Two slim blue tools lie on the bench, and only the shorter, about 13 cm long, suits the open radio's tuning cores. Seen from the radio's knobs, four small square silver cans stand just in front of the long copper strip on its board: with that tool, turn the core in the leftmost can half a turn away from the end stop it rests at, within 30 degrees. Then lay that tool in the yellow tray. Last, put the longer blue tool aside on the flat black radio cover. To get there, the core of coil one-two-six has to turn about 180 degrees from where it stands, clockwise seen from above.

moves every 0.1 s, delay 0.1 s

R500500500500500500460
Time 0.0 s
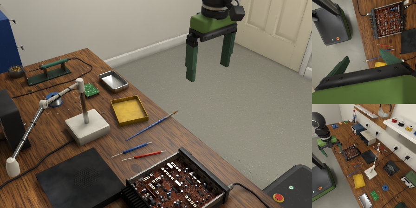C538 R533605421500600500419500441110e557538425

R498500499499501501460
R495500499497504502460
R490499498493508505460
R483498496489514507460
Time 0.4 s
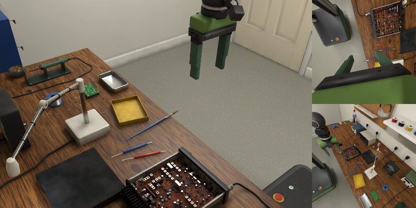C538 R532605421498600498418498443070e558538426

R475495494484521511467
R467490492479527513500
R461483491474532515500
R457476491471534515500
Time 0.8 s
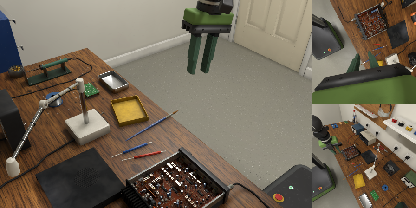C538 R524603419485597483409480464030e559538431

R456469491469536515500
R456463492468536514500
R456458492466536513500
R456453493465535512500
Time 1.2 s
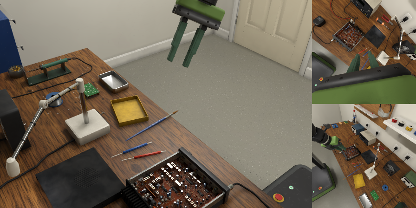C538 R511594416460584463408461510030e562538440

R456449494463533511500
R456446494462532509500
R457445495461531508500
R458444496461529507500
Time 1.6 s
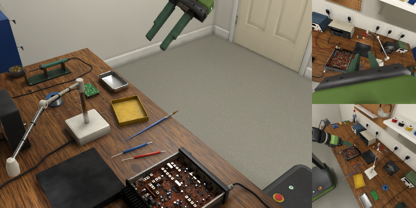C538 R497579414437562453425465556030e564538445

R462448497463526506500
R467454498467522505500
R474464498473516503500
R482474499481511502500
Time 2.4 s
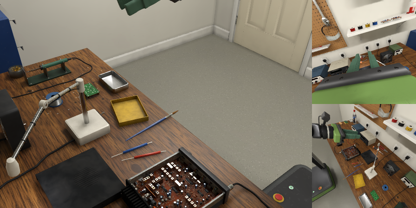C538 R481559413416532455453500588030e562538443

R500499500
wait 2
R500501500
R500503500e500503501
R500507500e500507501
R500512500e500512501
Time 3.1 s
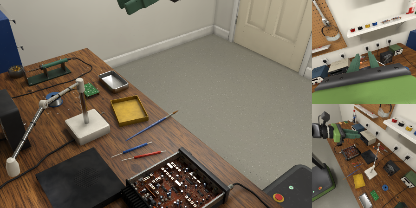C538 R481559413416531455453500588030e562538443

R500517500e500517501
R500521500e500521501
R500525500e499525501
R500529500e499527500
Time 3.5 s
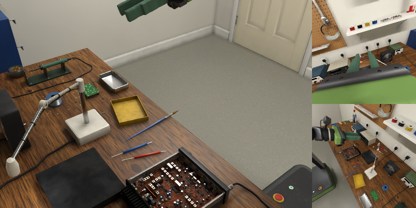C538 R481564413416531455453500588030e562543443

R500534500e499530500
R500538500e498531500
R500537500e498531500
R500535501e498531500
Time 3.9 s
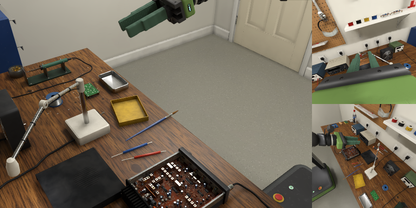C538 R481572413416532455453500588030e562552443

R500535501e499531501
R500534501e499531501
R500533500e499531500
R500532500e499531500
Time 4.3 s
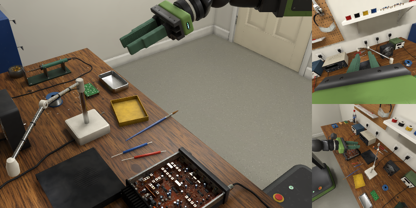C538 R481584413417533456453500588030e562562443

R500534500e499531500
R500533500e499531500
R500533500e499531500
R500533500e499531500
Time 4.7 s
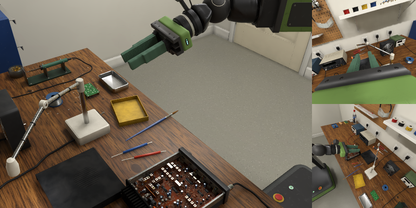C538 R481594413417533456453500588030e562572443

R500534500e499531500
R500534500e499531500
R500534500e499531500
R500533500e499531501
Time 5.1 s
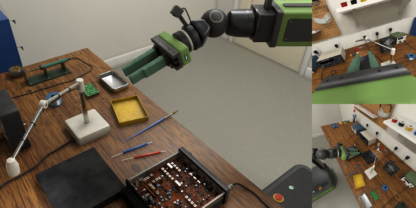C538 R481604413417533456453500588030e562582443

R500533500e499531501
R500533500e499531501
R499533500e499531501
R500533500e499531501
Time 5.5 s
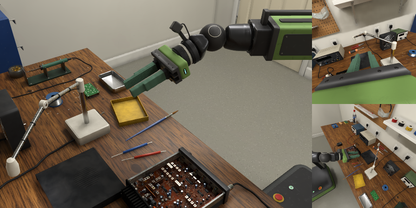C538 R481614413417533456453500588030e562592443

R500533500e499531501
R500534500e499531500
R500534500e499531501
R500534500e499531501
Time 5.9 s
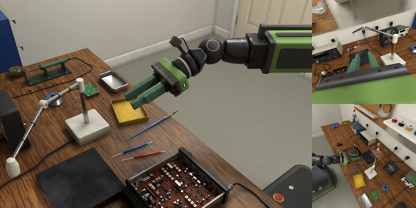C538 R481623413417533456453500588030e562602443

R500534501e499531501
R500533501e499531501
R500533500e499531501
R500532500e499531500
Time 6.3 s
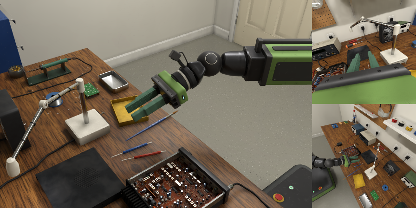C538 R481634413417533456453500588030e562612443

R500533500e499531500
R500533500e499531500
R500532500e499531500
R500530500e500531501
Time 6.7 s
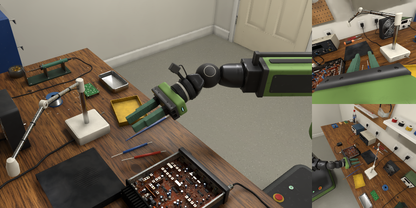C538 R481644413417533456453500588030e562622443

R500526500e500530501
R500522500e500525501
R500516500e500518501
R500511500e499512501
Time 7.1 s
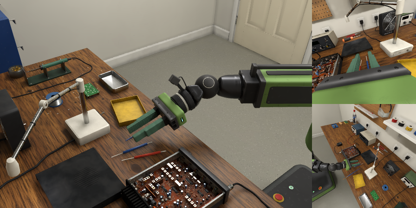C538 R481653413416531455453500588030e562631443

hold
hold
hold
hold
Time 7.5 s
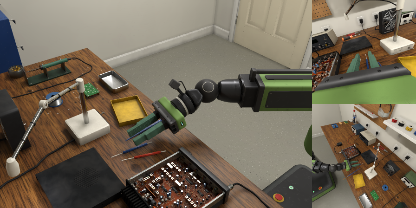C538 R481655413416531455453500588030e562634443

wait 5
R499502501500500499500
R499504501500500498500
R498508501501500497500
R498511501502500495500
R498516500504500494500
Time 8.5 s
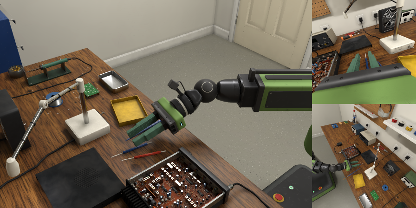C538 R481657413417533456453500588030e562634443

R498519500505500492500
R498520500505500492500
R498518500504500492500
R498514500503500494500
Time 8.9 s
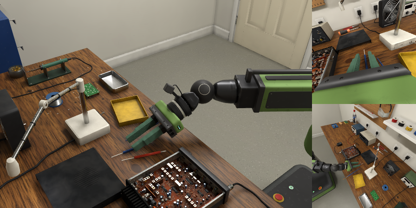C538 R480662413420542457453500588030e559634442

R499510500502500496500
hold
hold
hold
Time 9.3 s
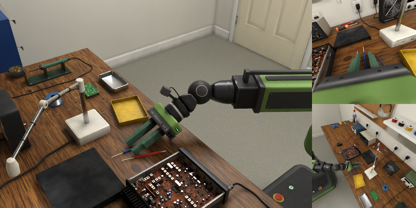C538 R480665413422546458453500588030e557634441

hold
R499500500500500500470
hold
hold
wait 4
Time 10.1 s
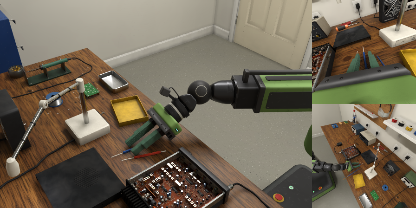C538 R480665413422546458453500588028e557634441

hold
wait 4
R500499501
R500495501e500495500
R500489500e500489500
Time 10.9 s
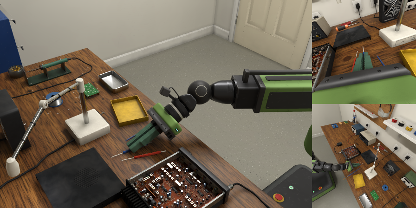C538 R480665413422546458453500588007e557634441

R500482500e500482500
R500476500e501477500
R500470500e501473500
R500464500e502471501
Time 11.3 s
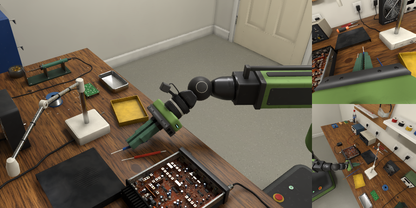C538 R480662413422546458453500588007e557630441

R500463500e502469501
R500463500e502469501
R500466500e501469500
R500467500e501469500
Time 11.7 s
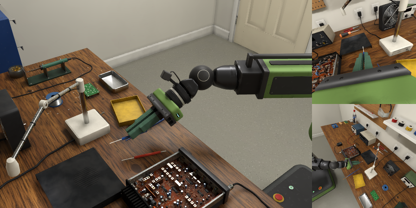C538 R480650413421545458453500588007e557620441

R500466500e501469500
R500466500e501469500
R500466500e501469500
R500467501e500469500
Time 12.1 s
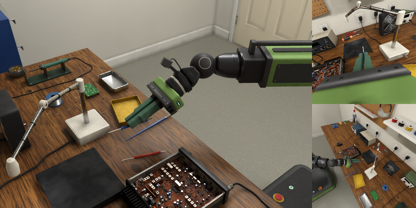C538 R480640413421545458453500588007e557610441

R500466501e501469500
R500466500e501469500
R500466500e501469500
R500467500e500469500
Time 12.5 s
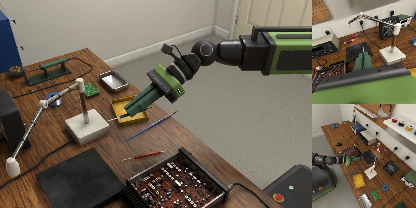C538 R480630413421545458453500588007e558600442

R500467500e500469500
R500467500e500469500
R500468500e500469500
R500471500e499469499
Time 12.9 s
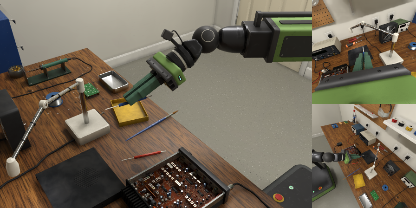C538 R480620413421545458453500588007e557590441

R500476500e499473499
R500484500e499481499
hold
hold
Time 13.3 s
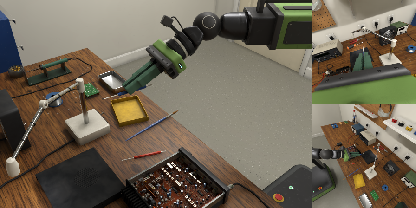C538 R480612413422546458453500588007e557581441

hold
hold
R501501500503498501500
R502502499506496502500
R504505497513492504500
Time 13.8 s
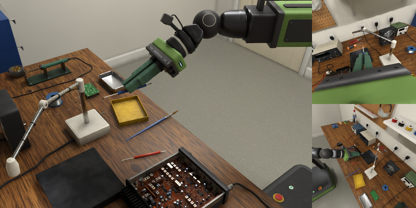C538 R480612413422546458452499588007e557581441

R505509495519487506500
R507513492527481508500
R508516489533476510500
R509518487537472511500
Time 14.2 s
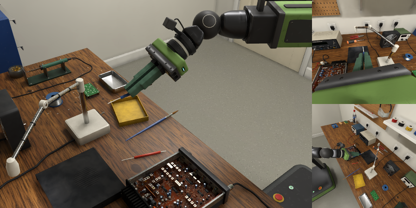C538 R482615411425551457441477577007e557581440

R510520485539469512500
R510520484539467512500
R509520484539466512500
R509520482538465512500
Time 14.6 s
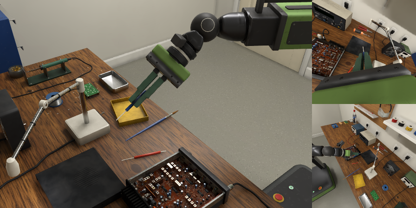C538 R485620406432559457427443537007e555581437

R508519480537464512500
R508519479536463512500
R508518478535462512500
R509518476534461512500
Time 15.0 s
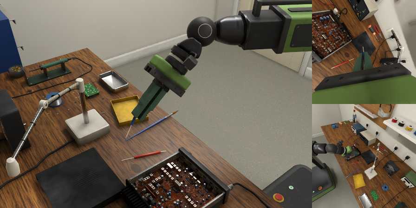C538 R487626400440568458432429482007e552581431

R509517475533460512500
R510517473532459511500
R510516473532458511500
R511515471531458511500
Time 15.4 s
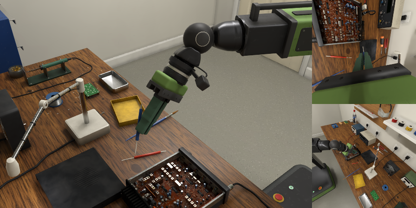C538 R490632392449576461459438433007e549581424

R512515471530457510500
R513514470528456510500
R513513470527456509500
R514512470526456509500
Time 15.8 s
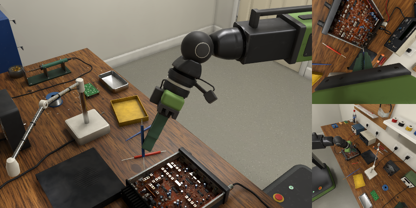C538 R494636383457583465504463407007e547581413

R515512470525457508500
R515510474522461507500
R513508478518467505500
R510505484513475504500
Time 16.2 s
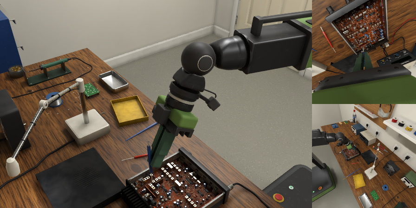C538 R498640373465589470548490413007e545581402

R507503489509483503500
hold
hold
hold
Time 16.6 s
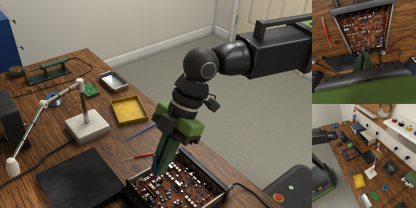C538 R500641370467590473563500423007e546581397

hold
R500500500
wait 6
R501500499
R502500499
hold
hold
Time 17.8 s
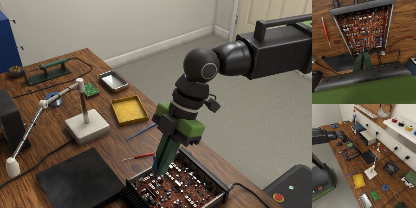C538 R501641370467591473564500423007e546581396

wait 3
R500501500
R500502500
R500504500
R500505500
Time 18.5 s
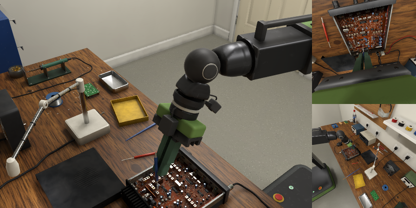C538 R501642370467591473564500423007e546581396

R500505500
R500506500
R500506500
R500506500
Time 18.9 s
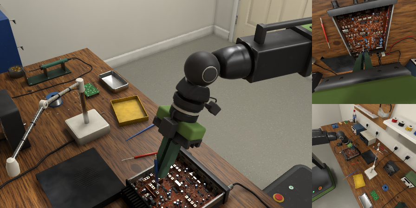C538 R501643369467591473564500423007e546582396

R500505500
R500505500
hold
R500500500
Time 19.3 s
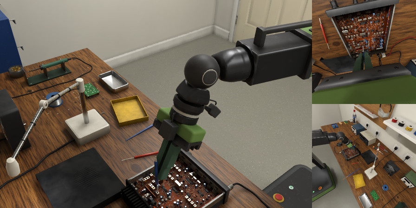C538 R501645369467590473564500423007e546584396

hold
hold
hold
hold
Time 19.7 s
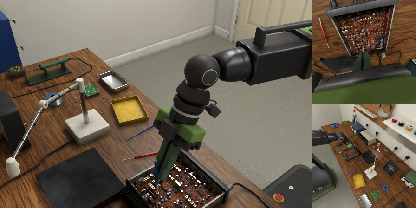C538 R501645369467590473564500423007e546584396

hold
R499501499501501499500
R499501499501503499500
R499501499501507499500
R499501500500512499500
